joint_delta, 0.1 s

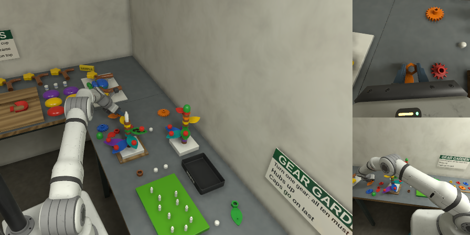R joints -62 69 52 -42 44 -100, 532 658 56, 58 9 -81, 16 -99 0, 28. Torso joints 516. Base. Camera 65 -543 1037, 46 63 -62, 83 -56 4

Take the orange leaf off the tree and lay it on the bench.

R499539468493488505472 B500500500
